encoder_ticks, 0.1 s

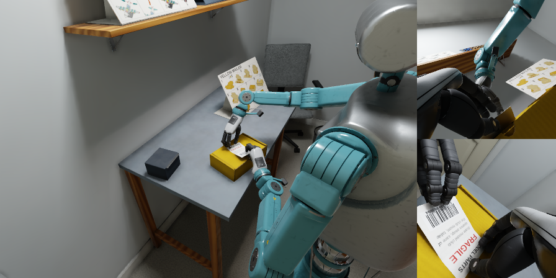R joints 67 11 -62 63 83 -69 -52, 530 3 88, 0 1 -100, 0 100 1, 24, tips 18 28 124, 21 68 126, 4 68 125. L joints 8 28 -57 110 -97 -33 111, 420 11 101, 79 -41 -45, -40 22 -89, 9, tips 13 -33 125, 21 -57 126, 5 -56 124. Torso joints 337. Base. Camera -21 625 734, 61 -53 -60, -68 -73 -5
2805,2177,1342,2760,2995,1262,1461,24,18,28,124,21,68,126,4,68,125,2135,2363,1405,3295,941,1670,3315,9,13,-33,125,21,-57,126,5,-56,124,337,0,0,2048

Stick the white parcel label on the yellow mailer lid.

2798,2178,1340,2754,2990,1271,1450,29,14,25,124,21,68,126,4,69,126,2121,2372,1403,3314,941,1666,3308,15,17,-31,124,21,-61,126,5,-59,125,336,0,0,2048
